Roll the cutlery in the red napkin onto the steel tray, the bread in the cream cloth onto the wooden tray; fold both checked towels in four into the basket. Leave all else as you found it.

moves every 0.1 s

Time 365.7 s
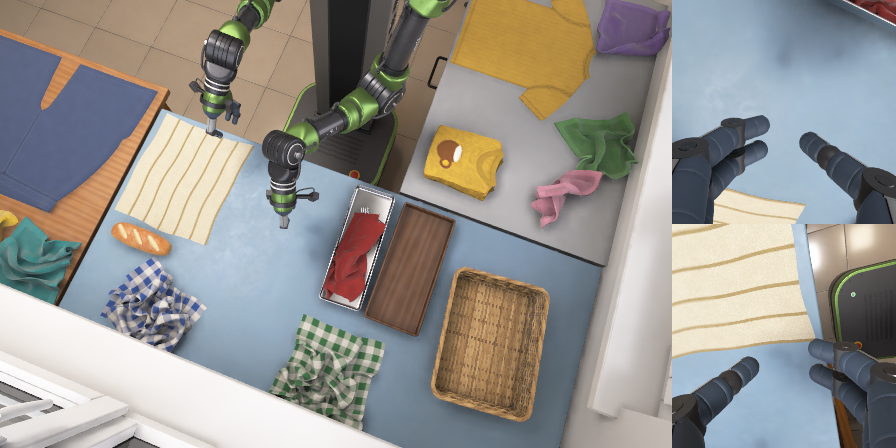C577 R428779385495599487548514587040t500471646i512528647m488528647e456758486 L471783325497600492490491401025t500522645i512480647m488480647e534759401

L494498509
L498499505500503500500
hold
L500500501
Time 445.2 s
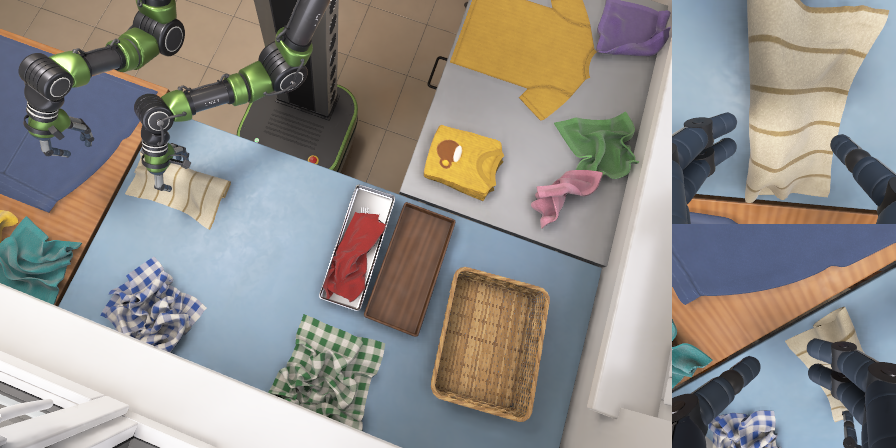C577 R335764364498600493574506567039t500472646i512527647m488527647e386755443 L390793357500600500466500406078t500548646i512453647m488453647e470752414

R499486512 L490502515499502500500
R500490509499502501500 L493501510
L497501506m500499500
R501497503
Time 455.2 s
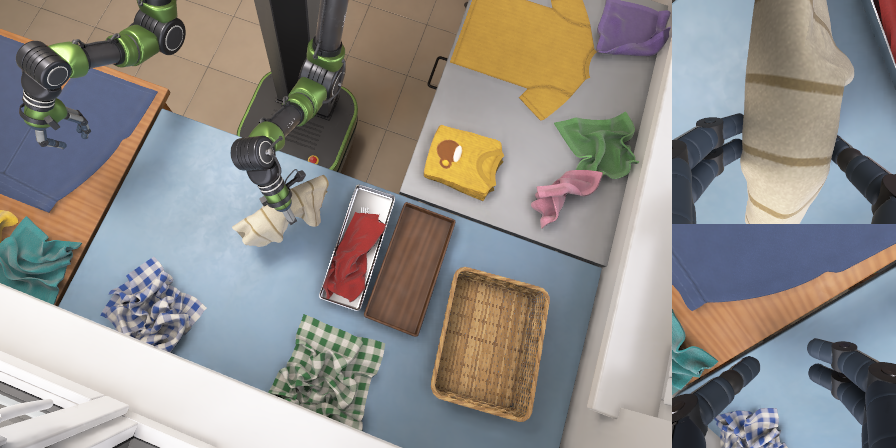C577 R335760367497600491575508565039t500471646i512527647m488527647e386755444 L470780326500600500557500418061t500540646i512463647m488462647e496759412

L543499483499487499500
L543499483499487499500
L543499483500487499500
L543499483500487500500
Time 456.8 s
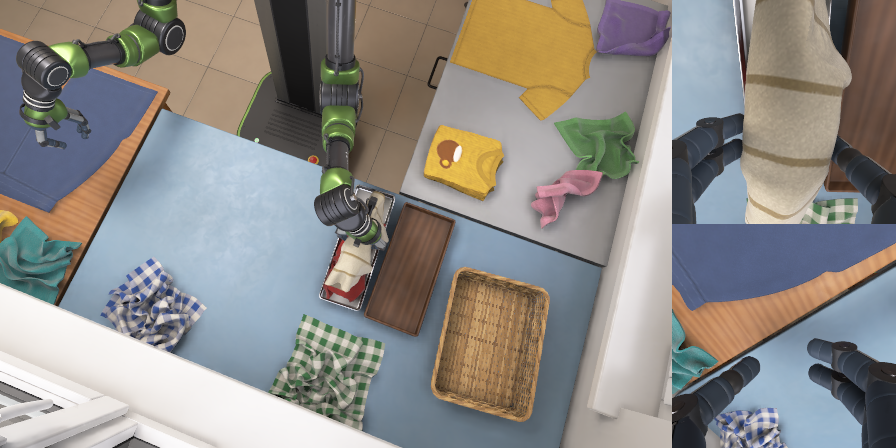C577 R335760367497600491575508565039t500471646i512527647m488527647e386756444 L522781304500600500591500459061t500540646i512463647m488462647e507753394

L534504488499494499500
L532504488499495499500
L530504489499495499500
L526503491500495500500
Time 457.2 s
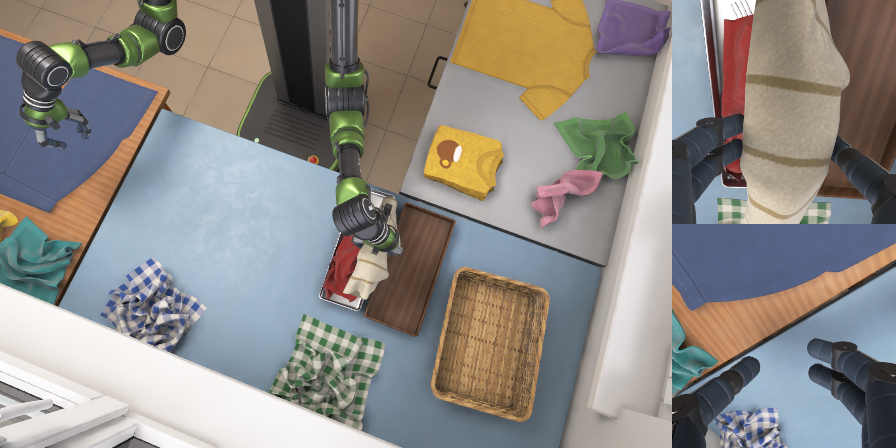C577 R335760367497600491575508565039t500471646i512527647m488527647e386756444 L532783300500600500593500465061t500540646i512463647m488462647e511751390

L521502493500496500500
L515502496
L510501497
hold
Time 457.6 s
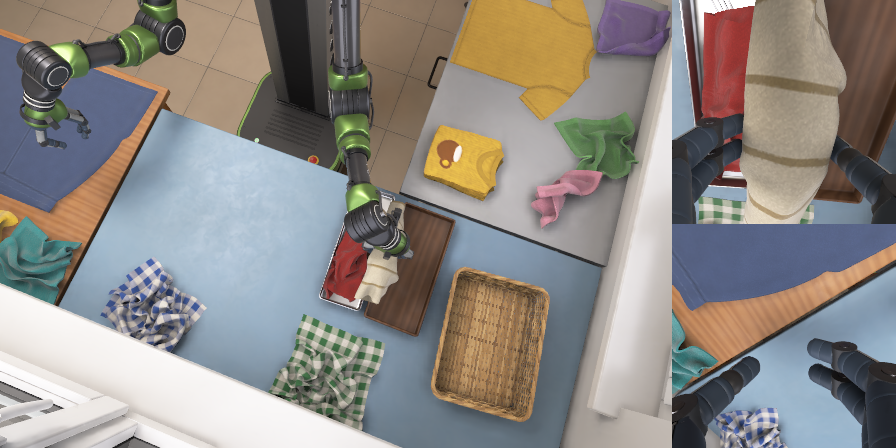C577 R335760367497600492575508565039t500471646i512527647m488527647e386756444 L538784298500600500595500468061t500540646i512463647m488462647e513749387

hold
hold
hold
hold
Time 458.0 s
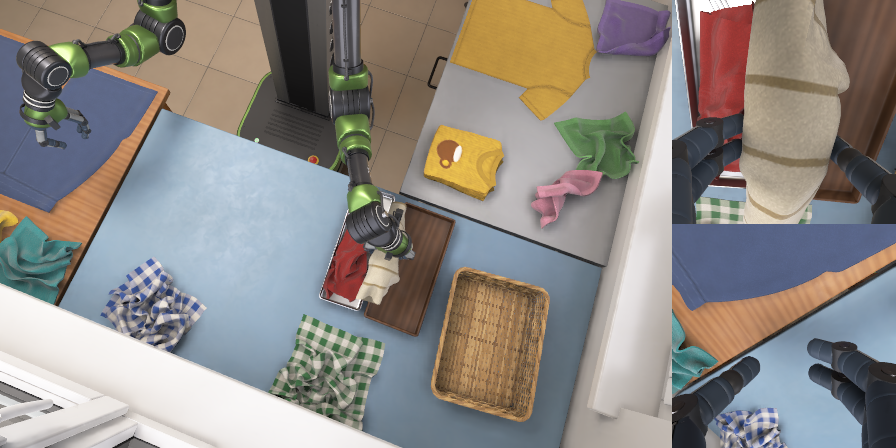C577 R335760367497600492575508565039t500471646i512527647m488527647e386756444 L538784298500600500595500468061t500540646i512463647m488462647e513749387

hold
L499498502
hold
hold
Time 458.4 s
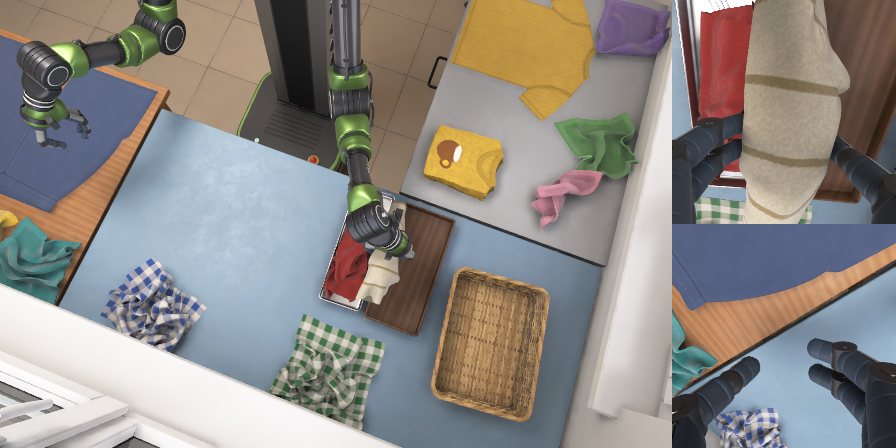C577 R335760367497600492575508565039t500471646i512527647m488527647e386756444 L538784298500600500595500468061t500540646i512463647m488462647e513749387

hold
L499499501
hold
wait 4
L501501501
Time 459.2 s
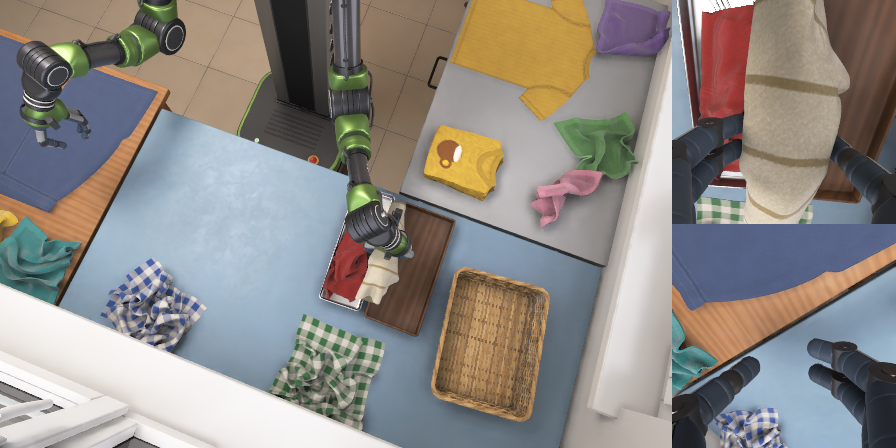C577 R335760367497600492575508565039t500471646i512527647m488527647e386756444 L538784298500600500595500468061t500540646i512463647m488462647e513749387

L502504500
L505510499
L507516498
L509521497
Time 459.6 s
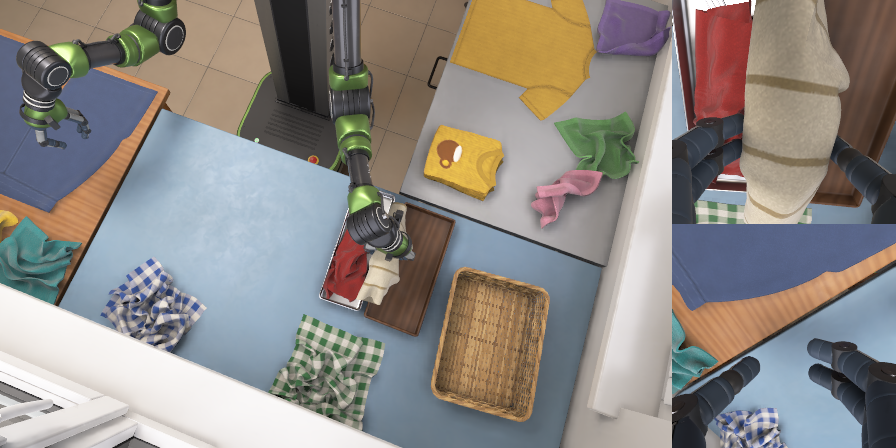C577 R335760367497600492575508565039t500471646i512527647m488527647e386756444 L539787297500600500595500468061t500540646i512463647m488462647e513749387

L510524497
L510523496499500501500
L510520497
L510517497
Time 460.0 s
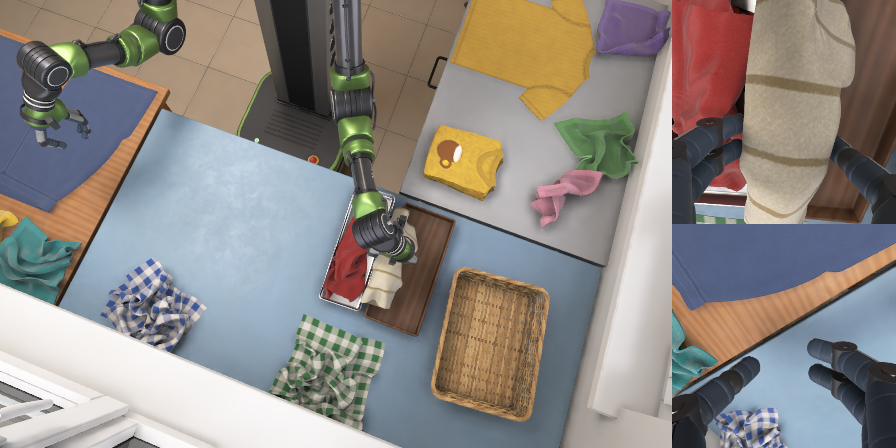C577 R335760367497600492575508565039t500471646i512527647m488527647e386756444 L542794296500600500595500468061t500540646i512463647m488462647e514749387

L510515498
L510512497
L510510497
L512509497
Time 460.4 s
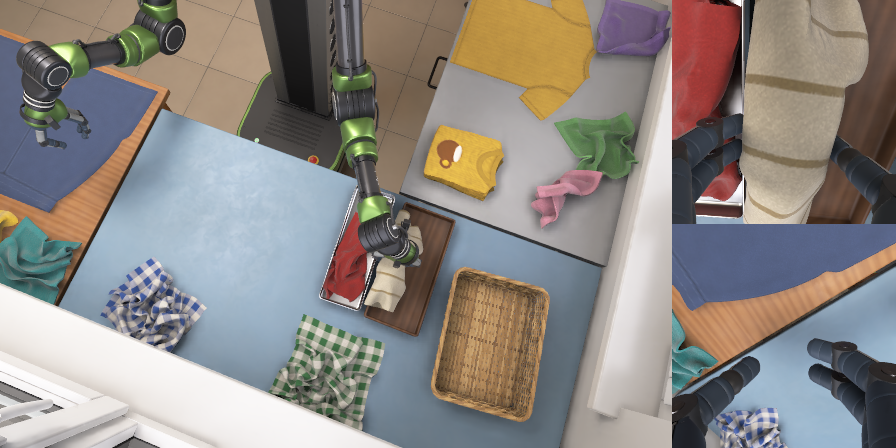C577 R335760367497600492575508565039t500471646i512527647m488527647e386756444 L545799295499600500595500468061t500540646i512463647m488462647e516748386

L513508496
L513508496
L513507496
L512507497
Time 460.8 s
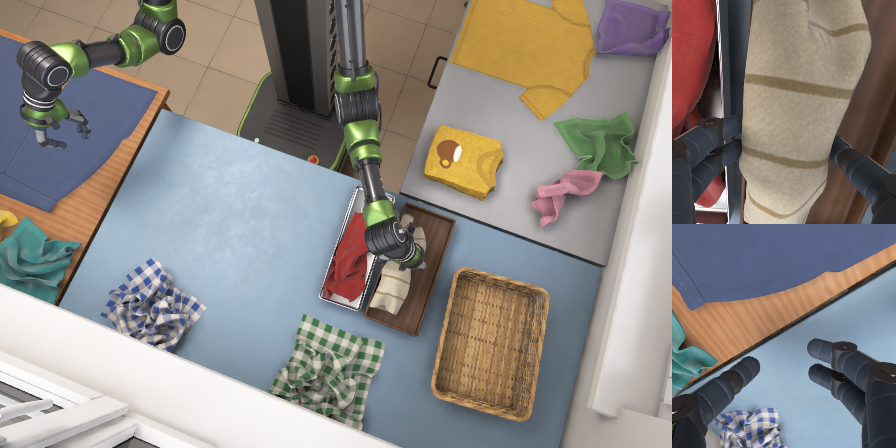C577 R335760367497600492575508565039t500471646i512527647m488527647e386756444 L549802293499600500595500468061t500540646i512463647m488462647e517747384

L512506497
L512506497
L512505497
L512505497
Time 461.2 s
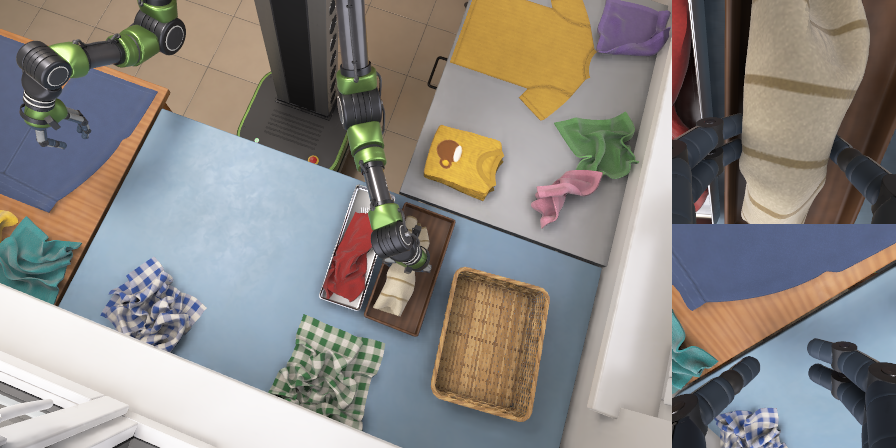C577 R335760367497600492575508565039t500471646i512527647m488527647e386756444 L553804292499600500595500468061t500540646i512463647m488462647e519745382

L511505497
L511505496
L512505496
L511504497
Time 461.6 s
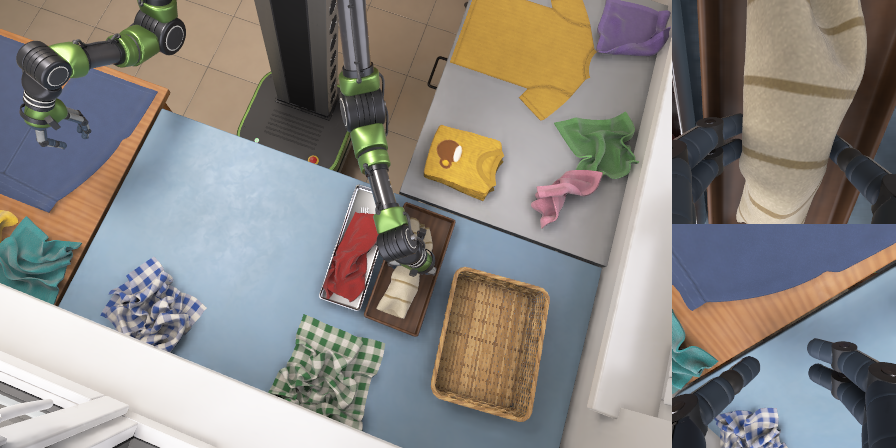C577 R335760367497600492575508565039t500471646i512527647m488527647e386756444 L557806290499600500595500468061t500540646i512463647m488462647e521744380

L510503498
L508502498
hold
L503500500
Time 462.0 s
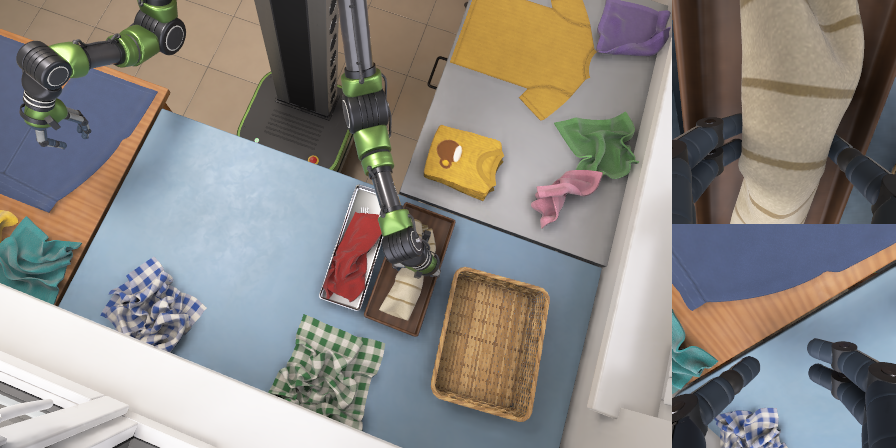C577 R335760367497600492575508565039t500471646i512527647m488527647e386756444 L560808289499600500595500468061t500540646i512463647m488462647e522742379

hold
hold
L500499501
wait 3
L500500501
hold
L500501501
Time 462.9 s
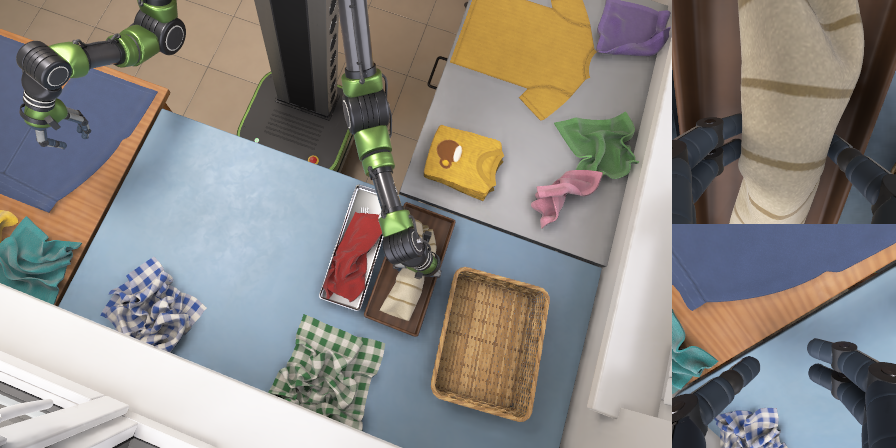C577 R335760367497600492575508565039t500471646i512527647m488527647e386756444 L560808289500600499595500468061t500540646i512463647m488461647e523742378

L500502501
L500503501
L500503501
L500498501
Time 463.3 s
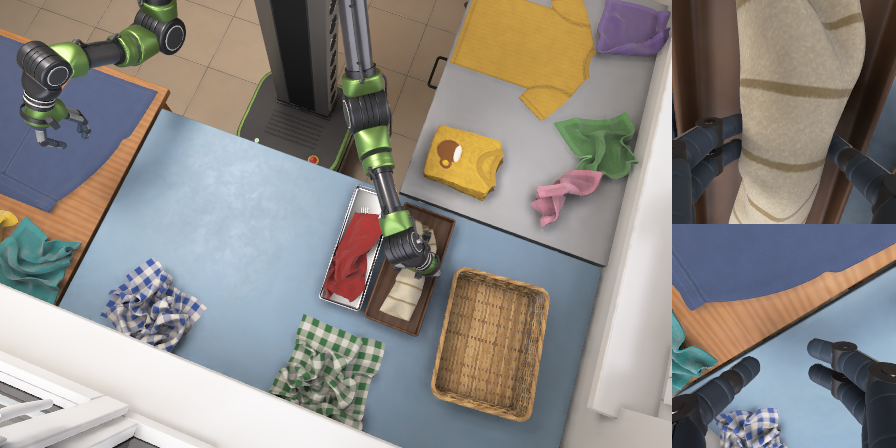C577 R335760367497600491575508565039t500471646i512527647m488527647e386755444 L560809289500600499595500468061t500540646i512463647m488461647e523742378

hold
hold
hold
hold
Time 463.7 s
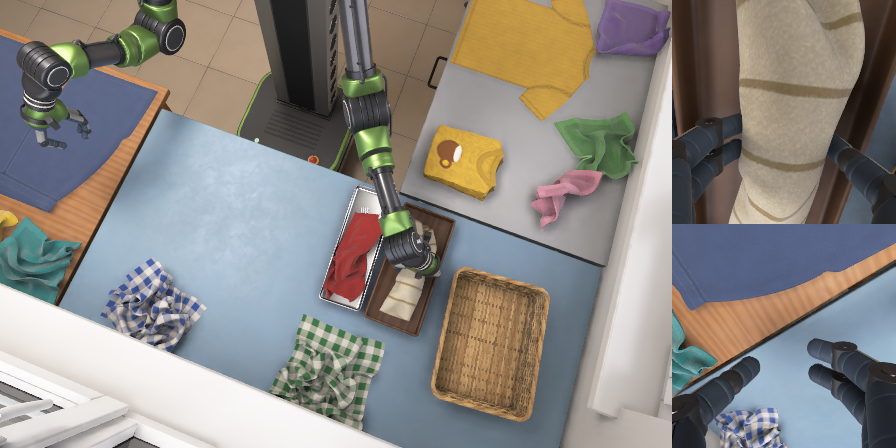C577 R335760367497600492575508565039t500471646i512527647m488527647e386756444 L560808289500600499595500468061t500540646i512463647m488461647e523742378

hold
Lt500487498i500510499m500510499
Lt500479496i500515498m500516498
Lt500476495i500518497m500519497
hold
L499499502
Lt500483497i500513498m500514498
Lt500496500i500502500m500503500
Lt500504500i500495500m500497500
L500499501t500505500i500494500m500496500
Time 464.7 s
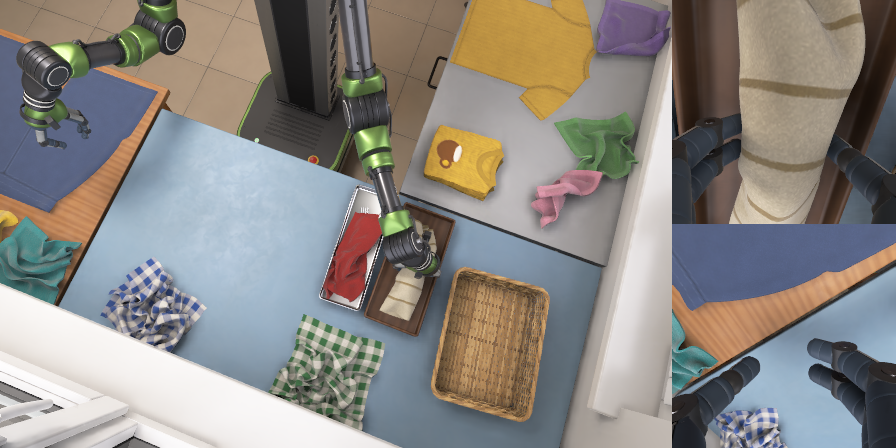C577 R335760367497600492575508565039t500471646i512527647m488527647e386756444 L560808289500600499595500468061t500540646i512462647m488461647e522742379

Lt500505500i500494500m500496500
Lt500503500i500497500
Lt500501500m500499500
L500498501t500502500i500498500m500497500
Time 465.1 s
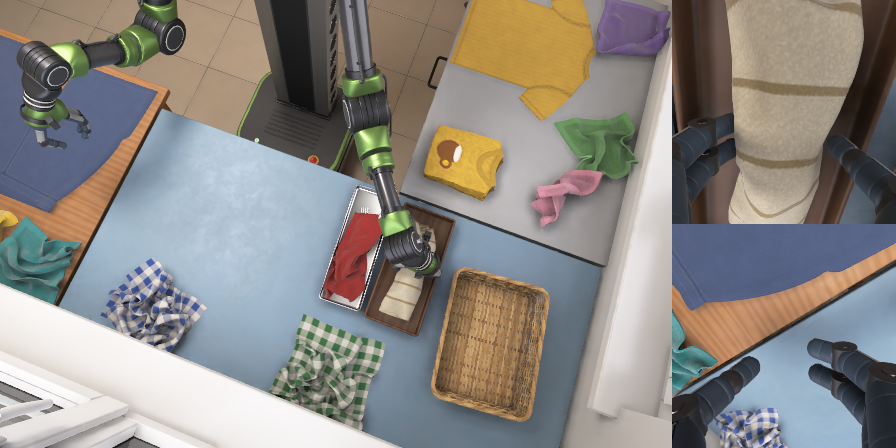C577 R335760367497600492575508565039t500471646i512527647m488527647e386756444 L560808289500600499595500468070t500544646i512457647m488457647e523742379

L500493501m500498500
L499487501t500502500i500498500m500497500
L499480501
L499473502t500501500i500499500m500499500
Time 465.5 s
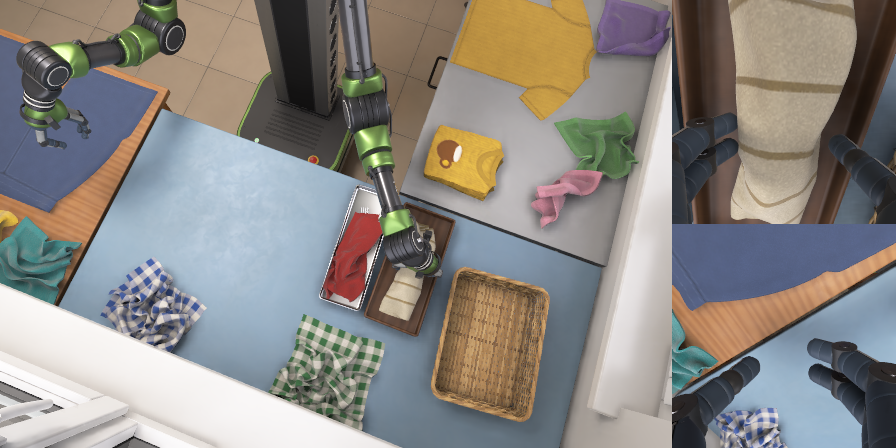C577 R335760367497600492575508565039t500471646i512527647m488527647e386756444 L560806289500600499595500468074t500546646i512455647m488455647e522742379

L498468502
L496464503
L494461503
L492459504
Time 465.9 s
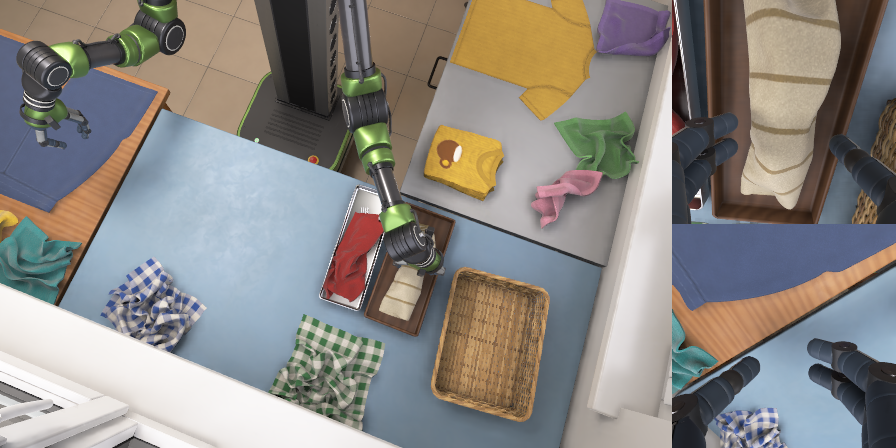C577 R335760367497600492575508565039t500471646i512527647m488527647e386756444 L559795289500600499595500468075t500546646i512455647m488454647e522743380

L490457504
L490458505
L491463504
L493471504
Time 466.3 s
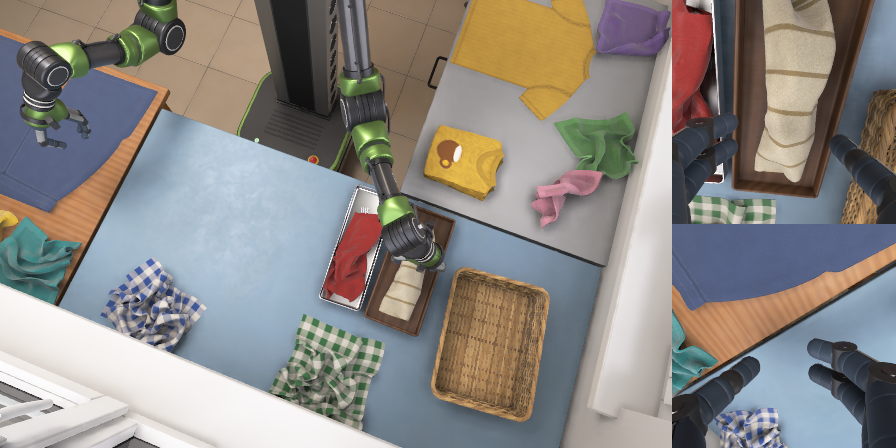C577 R335760367497600492575508565039t500471646i512527647m488527647e386756444 L556783290500600499595500468075t500547646i512455647m488454647e521743380

L496482503
L498490502
hold
hold
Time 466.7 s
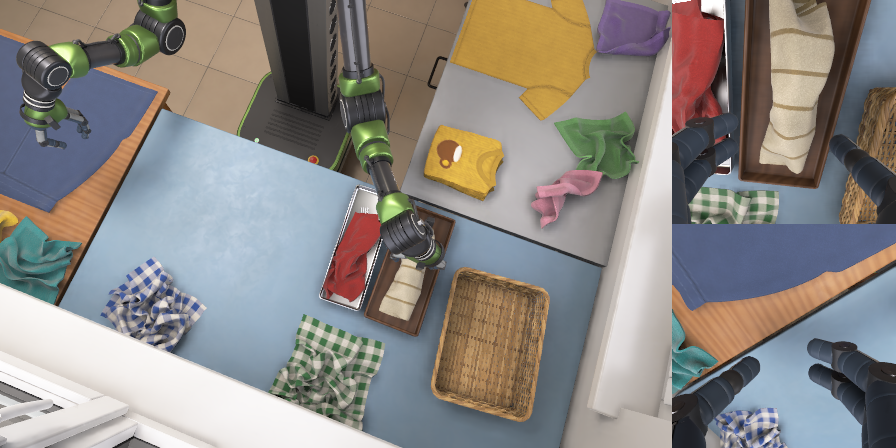C577 R335760367497600492575508565039t500471646i512527647m488527647e386756444 L555778291500600499595500468075t500547646i512455647m488454647e521743379

hold
hold
R500497501 L500496501
R500490501e499490499 L500489501e500490498
R500480501e499481498 L500480501e500481498
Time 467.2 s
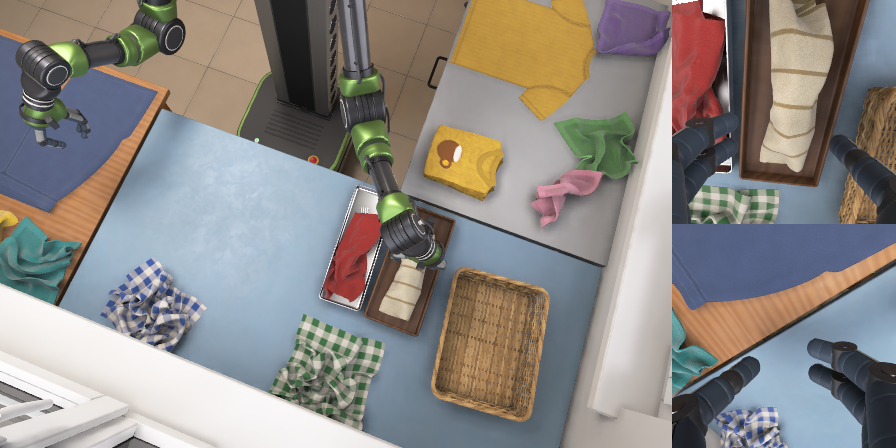C577 R335758367497600492575508565039t500471646i512527647m488527647e386755444 L556777291500600499595500468075t500547646i512455647m488454647e521742379

R500472501e499474498 L500472502e500473498
R500469502e499471498 L500469502e500471498
R499471502e500471499 L500471502e500471499
R499479502e500475501 L499478502e499474499
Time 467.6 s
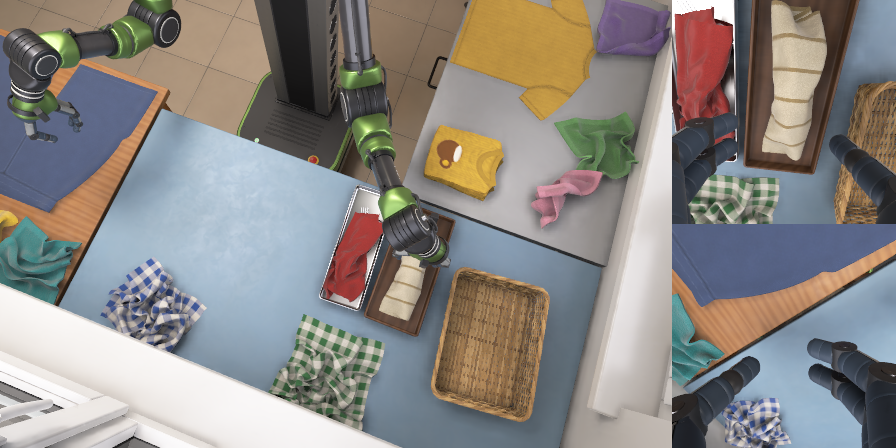C577 R335750367497600491575508565039t500471646i512527647m488527647e386747444 L556769291500600499595500468075t500547646i512455647m488454647e521734379

R499488501
L499495501
hold
hold
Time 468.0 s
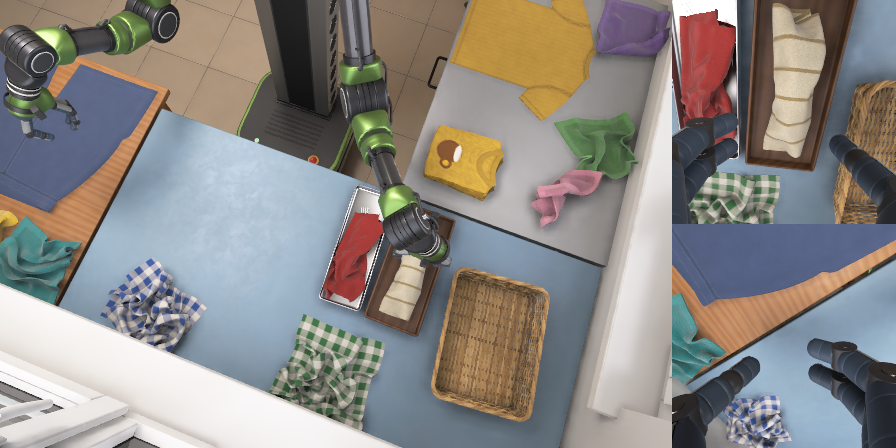C577 R335748367497600492575508565039t500471646i512527647m488527647e386743444 L555766291499600500595500468075t500547646i512455647m488454647e521730379

hold
hold
hold
B506504500
B517511500
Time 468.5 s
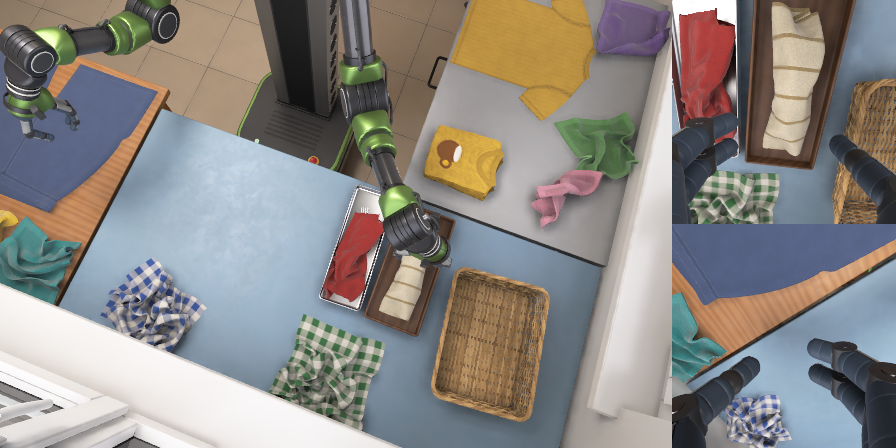C577 R335747366497600491575508565039t500471646i512527647m488527647e387743443 L556765290500600499595500468075t500547646i512455647m488454647e521730378

B530519500
B539525500
L502504495 B544529500
B544529500
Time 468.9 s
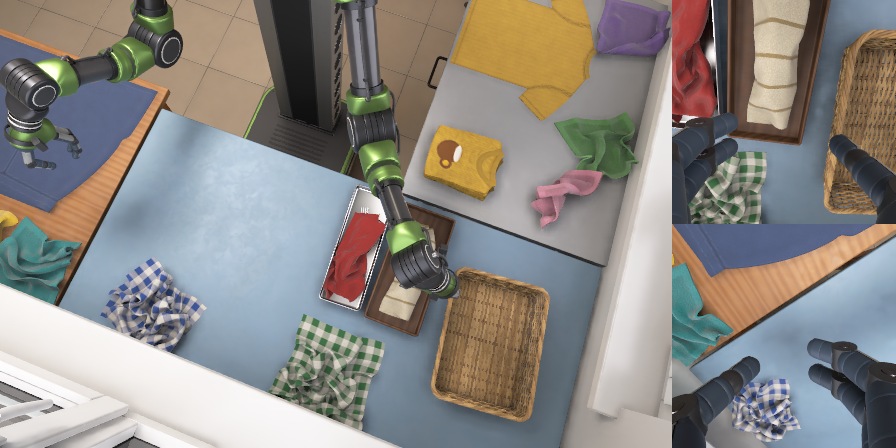C577 R339748345497600492575508565039t500471646i512527647m488527647e390743426 L560766269500600500595500468075t500547646i512455647m488454647e525730360

B540526500
B532521500
B520513500
B509505500
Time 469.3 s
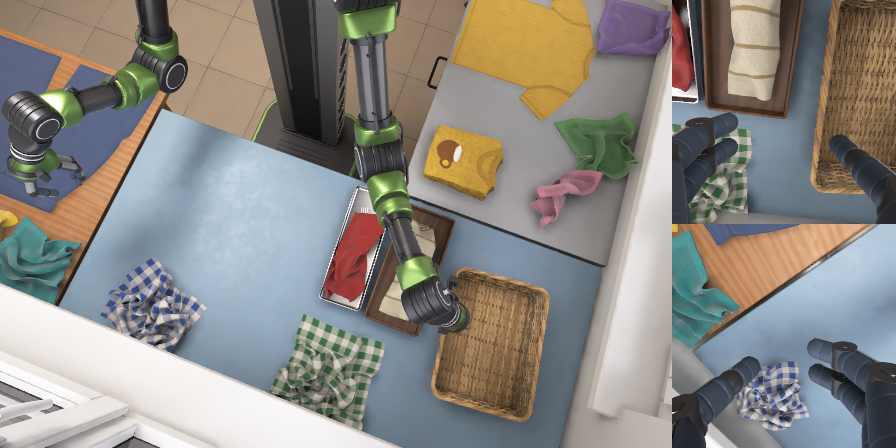C577 R343748331496600492575508565039t500471646i512527647m488527647e394743410 L563767255499600500595501468075t500547646i512455647m488454647e528730344

B507500500
B515499500
B526499500
B537500500
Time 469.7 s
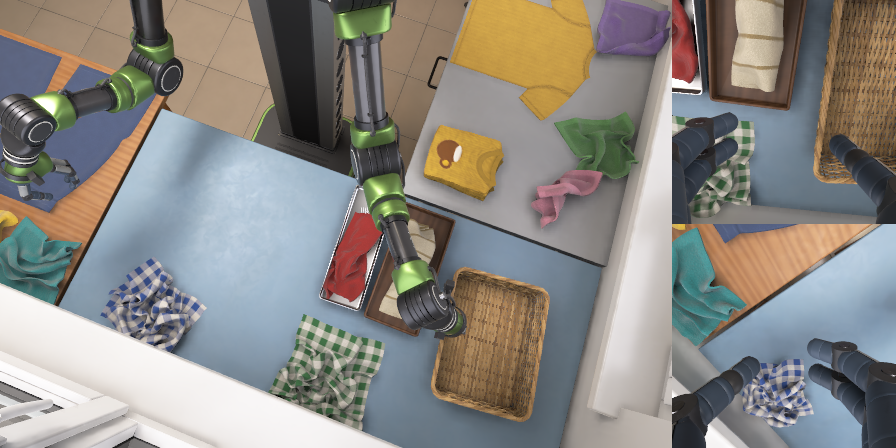C577 R340747326497600491575509565039t500471646i512527647m488527647e392743404 L560765250499600499595500468075t500547646i512455647m488454647e526730338

B545501500
B549501500
B550500500
B548500500
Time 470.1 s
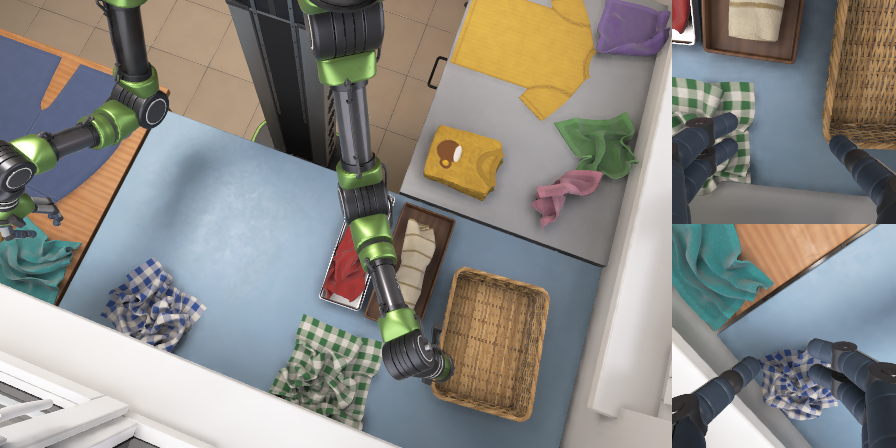C577 R332748304497600492575508565039t500471646i512527647m488527647e385743384 L553766228500600500595500468075t500547646i512455647m488454647e519730319

B544500500
B537500499
B529500500
B519500500
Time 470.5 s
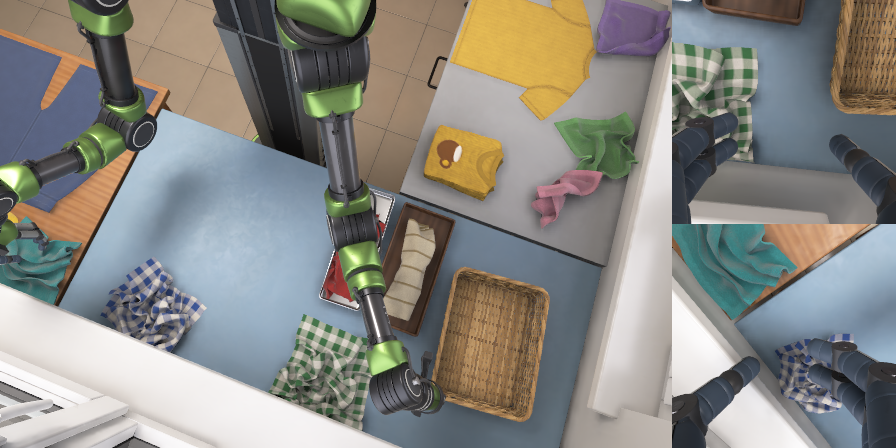C577 R327748291497600492575508565039t500471646i512527647m488527647e379743369 L547766214500600500595500468075t500547646i512455647m488454647e513730304

B509500500
R501498504
hold
hold
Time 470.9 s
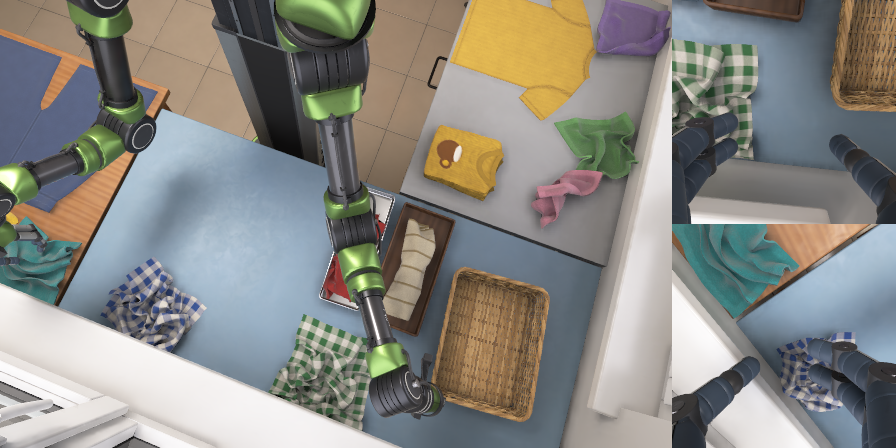C577 R327747291497600491575508565039t500471646i512527647m488527647e378743367 L547766214499600499595500468075t500547646i512455647m488454647e512730302

hold
hold
hold
hold
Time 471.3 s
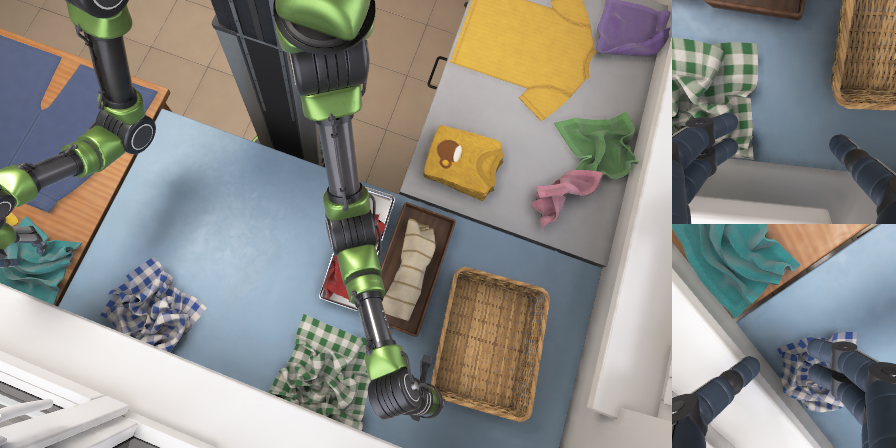C577 R326748290497600492575508565039t500471646i512527647m488527647e378743367 L547766213500600500595500468075t500547646i512455647m488454647e512730302

hold
hold
hold
hold
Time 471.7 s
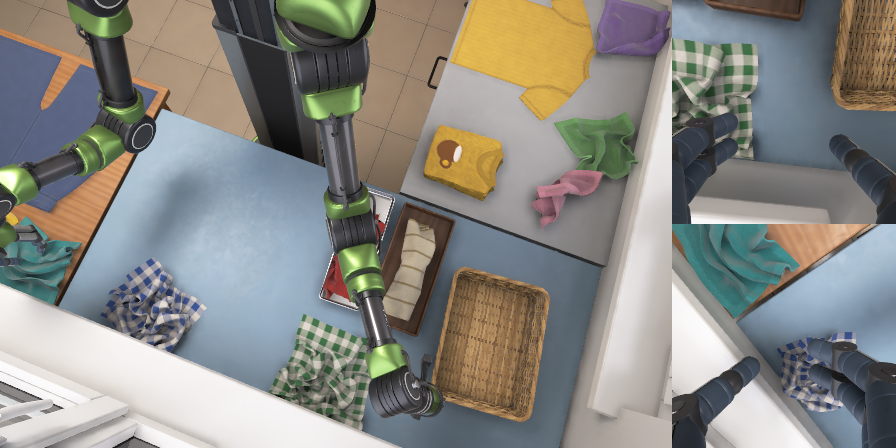C577 R327747290497600491575508565039t500471646i512527647m488527647e378743367 L547766214499600499595500468075t500547646i512455647m488454647e512730302

hold
hold
L498499502499499500500
L496499504498499501500
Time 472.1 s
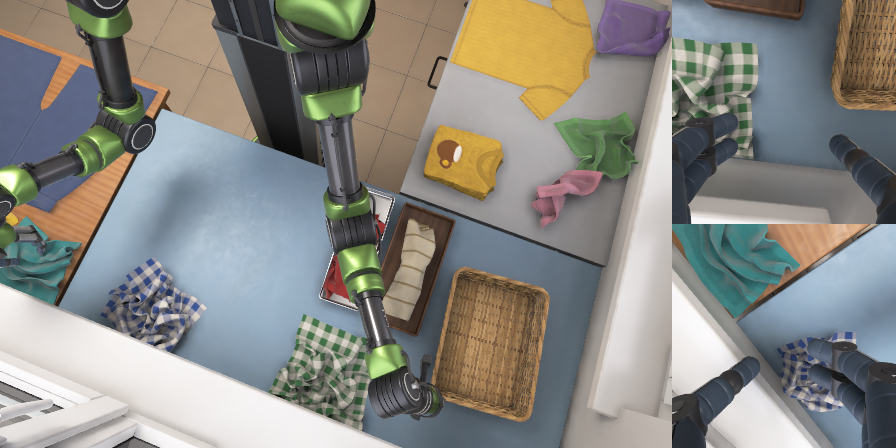C577 R327747290497600492575508565039t500471646i512527647m488527647e378743367 L547766214499600499595500468075t500547646i512455647m488454647e512730302

L492501506496497502500
L486502508494495503500t500499500i500501500
L479504512491492504500t500496500i500503500m500503500
L472505515489489505500t500498500i500502500
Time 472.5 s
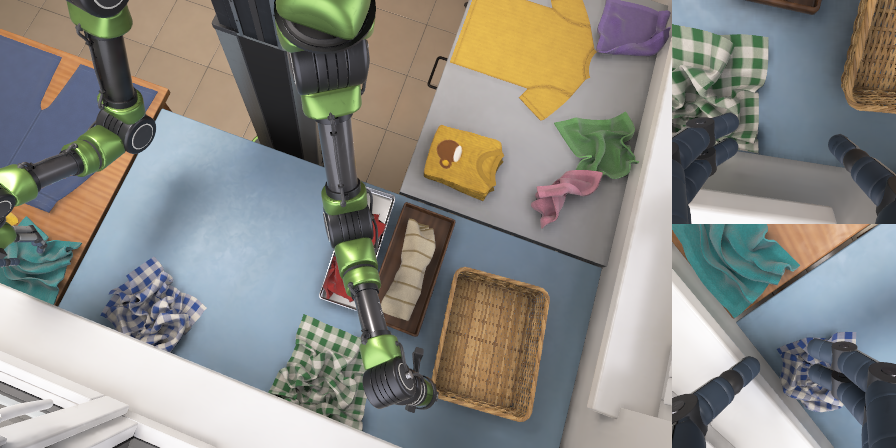C577 R327747290497600492575508565039t500471646i512527647m488527647e378743367 L542767216497600492596501474072t500545646i512456647m488455647e511733306

L467506517487487507500t500493500i500506500m500506500
L464507519485486507500t500499500i500502500m500502500
L463508520484485508500t500495500i500504500m500503500
L462508520484485508500t500501500i500501500m500501500
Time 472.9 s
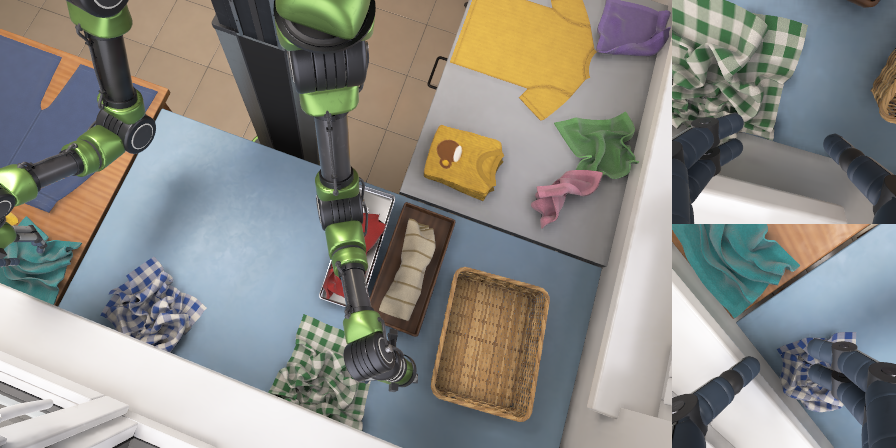C577 R326747290497600492575508565039t500471646i512527647m488527647e378743367 L531769221492597475599506488065t500541646i512460647m488459647e506740317

L463508520484485508500i500501500
L462508520484485508500t500501500m500501500
L462508520484485508500t500499500
L462509520484485508500t500499500
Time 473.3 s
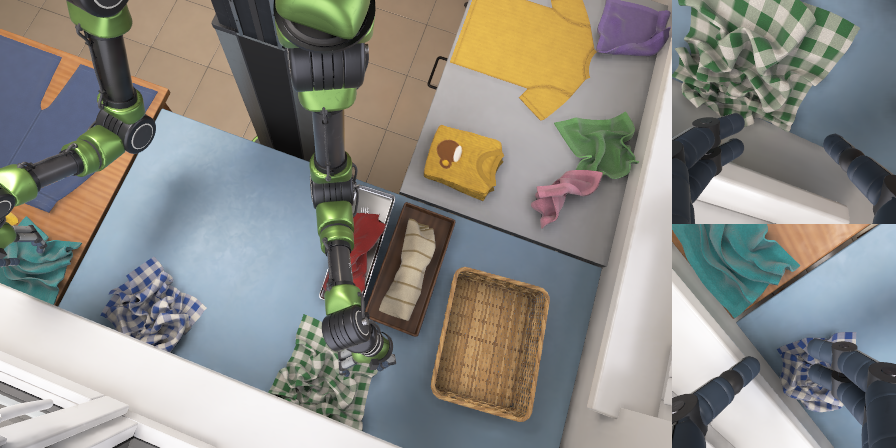C577 R326747290497600492575508565039t500471646i512527647m488527647e378743367 L519772226489590457599513503065t500541646i512460647m488460647e502745330

L462509520484485508500t500494500i500504500m500504500
L461508519485485509500t500498500i500502500m500503500
L459508519488485511500t500493499i500506499m500506499
L458508520490485512500t500499500i500501500m500501500
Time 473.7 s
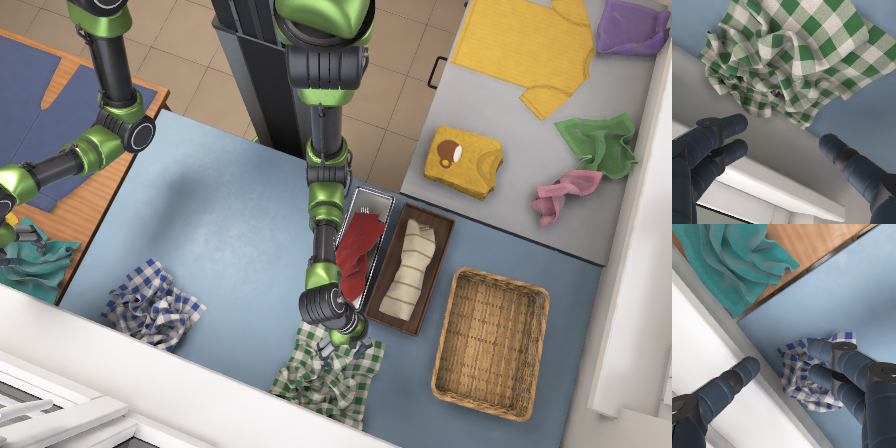C577 R326747290497600492575508565039t500471646i512527647m488527647e378743367 L507774232489581442596524516056t500537645i512464646m488464646e499749343

L455508520493485514500t500501500
L453507520496485516500t500501500i500500501m500499500
L452507520498486518500
L451507521500486520500m500501500
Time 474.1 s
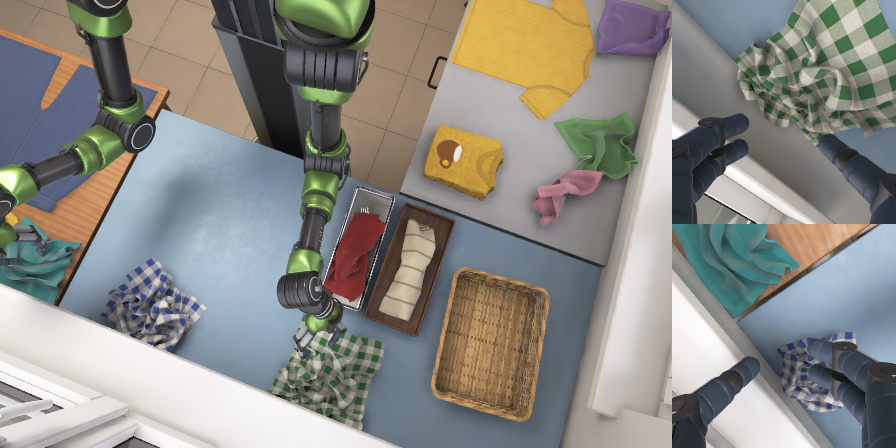C577 R326747290497600492575508565039t500471646i512527647m488527647e378743367 L494777237487576437588539528057t500537645i512463647m488463646e498749350

L451506521500486520500i500501500
L450506521501486521500m500500501
L450507521501486520500t500496500i500504499m500503500
L450507521501486521500t500498500i500502500m500502500
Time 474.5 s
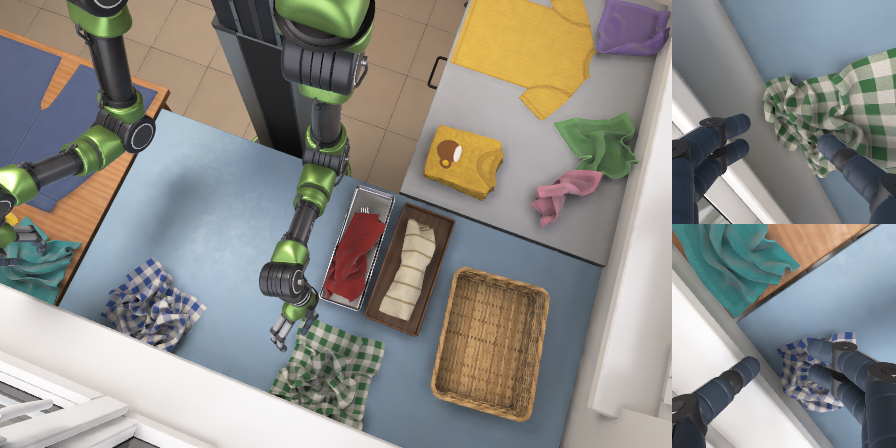C577 R326747290497600492575508565039t500471646i512527647m488527647e378743367 L476779244480572434570558542053t500536645i512466647m488465647e498750353

L450507521501486520500t500494499i500505499m500505499
L450507521501486520500t500500501i500501500m500501500
L450507521501486520500m500501500
L451506520502486520500t500500501i500500501
